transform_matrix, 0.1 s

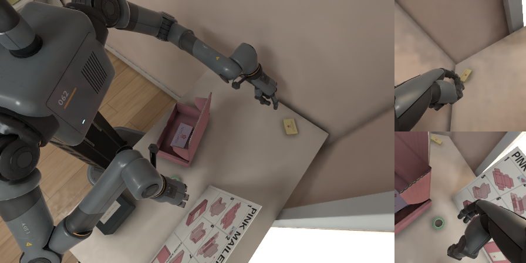R 383 -169 138, -37 0 -93, 93 1 -37, 66, tips 17 5 123, 27 87 125, 6 88 125, -16 88 121. L 629 261 100, 5 0 -100, -100 9 -5, 0, tips 35 -77 94, 30 -110 120, 6 -40 65, -13 -37 60. Base. Camera 496 -248 878, -9 37 -92, 97 26 1
right matrix: -0.009 0.931 -0.365 0.383 1.000 0.011 0.004 -0.169 0.007 -0.365 -0.931 0.138; gripper: 0.066; thumb: 0.017 0.005 0.123; index: 0.027 0.087 0.125; middle: 0.006 0.088 0.125; ring: -0.016 0.088 0.121
left matrix: -0.086 -0.995 0.051 0.629 -0.996 0.086 0.002 0.261 -0.006 -0.050 -0.999 0.100; gripper: 0.000; thumb: 0.035 -0.077 0.094; index: 0.030 -0.110 0.120; middle: 0.006 -0.040 0.065; ring: -0.013 -0.037 0.060
base: 0.000 0.000 0.000

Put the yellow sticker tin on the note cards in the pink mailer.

right matrix: -0.009 0.932 -0.363 0.382 1.000 0.011 0.004 -0.169 0.008 -0.363 -0.932 0.139; gripper: 0.067; index: 0.028 0.088 0.125
left matrix: -0.086 -0.995 0.053 0.628 -0.996 0.086 0.002 0.261 -0.007 -0.053 -0.999 0.101; thumb: 0.036 -0.077 0.094; index: 0.030 -0.111 0.121
base: 0.015 0.000 -0.002
